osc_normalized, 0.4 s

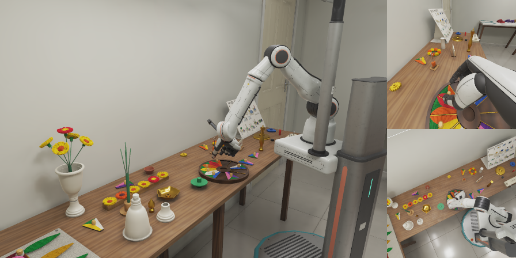R 426 363 75, 52 14 -84, 25 -97 0, 24, tips 21 33 176, 21 99 178, 9 59 101, -14 56 90, -31 56 82. Base. Camera -822 1272 681, 82 -49 -29, -51 -86 1

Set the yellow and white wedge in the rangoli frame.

[0.007, 0.006, 0.273, 0.002, -0.012, -0.011, 0.61, 0.000, 0.000, 0.000, 0.001, 0.006, 0.000, 0.001, 0.008, 0.016, 0.000, -0.001, 0.012, 0.001, -0.001, 0.009, 0.000, 0.000, 0.000]
